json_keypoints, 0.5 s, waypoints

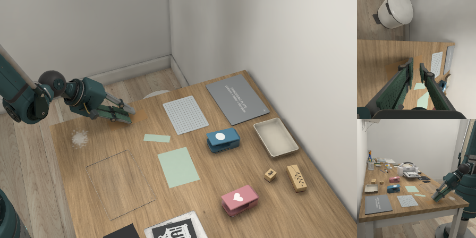R 580 220 798, 70 0 -72, 72 0 70, 20. Camera 405 -849 1952, 22 63 -75, 93 -36 -3
{"arm": {"points": [496.5, 220.4, 884.1, 565.8, 220.4, 784.1, 594.4, 220.4, 811.8]}}

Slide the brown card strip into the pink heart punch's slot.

{"arm": {"points": [498.5, 231.5, 873.9, 566.9, 225.7, 773.5, 595.5, 223.2, 801.0]}}
